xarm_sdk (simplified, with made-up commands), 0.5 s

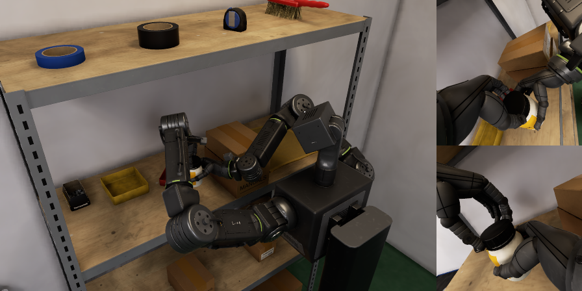R 347 309 155, 25 90 -35, 96 -27 1, 55, tips 14 6 105, 18 72 105, 4 74 105, -11 76 102, -23 73 92. L 346 305 211, 0 -1 -100, -72 70 0, 47, tips 20 -11 104, 17 -72 105, 2 -69 105, -11 -61 102, -23 -65 91. Camera -482 768 853, 70 -48 -53, -57 -82 0
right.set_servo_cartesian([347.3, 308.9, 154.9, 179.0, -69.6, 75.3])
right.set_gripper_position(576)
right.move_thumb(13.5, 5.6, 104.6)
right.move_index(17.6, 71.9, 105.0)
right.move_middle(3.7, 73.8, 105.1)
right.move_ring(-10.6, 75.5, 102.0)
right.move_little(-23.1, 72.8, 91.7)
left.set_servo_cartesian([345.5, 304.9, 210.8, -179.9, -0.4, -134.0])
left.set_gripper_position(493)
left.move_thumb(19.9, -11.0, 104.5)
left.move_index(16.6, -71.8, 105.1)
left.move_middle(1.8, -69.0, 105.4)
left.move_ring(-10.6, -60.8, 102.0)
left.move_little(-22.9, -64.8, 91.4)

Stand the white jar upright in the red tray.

right.set_servo_cartesian([347.3, 308.7, 155.3, 179.0, -69.5, 75.2])
right.set_gripper_position(408)
right.move_thumb(11.6, 38.6, 98.6)
right.move_index(16.7, 55.2, 103.6)
right.move_middle(3.2, 64.1, 103.8)
right.move_ring(-10.7, 69.9, 102.2)
right.move_little(-23.0, 69.4, 92.7)
left.set_servo_cartesian([345.6, 304.6, 210.9, -180.1, -0.4, -136.3])
left.set_gripper_position(336)
left.move_thumb(4.7, -43.1, 94.5)
left.move_index(17.4, -49.2, 101.4)
left.move_middle(4.7, -57.8, 102.4)
left.move_ring(-10.6, -60.4, 102.0)
left.move_little(-22.9, -64.4, 91.4)
